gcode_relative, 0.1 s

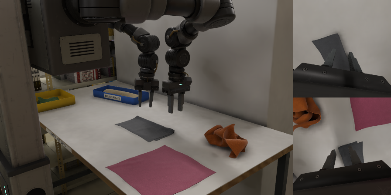R 469 -83 126, -6 0 -100, -100 2 6, 40. L 493 152 85, -12 1 -99, 84 -53 -11, 40. Base. Camera -288 -893 514, 58 76 -29, 79 -61 -4

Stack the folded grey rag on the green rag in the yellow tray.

T1 G91 G1 X-9.2 Y-7.9 Z6.9 A0.0 B-0.7 C0.0 S45.2
T2 G91 G1 X-4.4 Y-3.1 Z2.8 A-0.2 B-0.1 C-3.6 S43.5
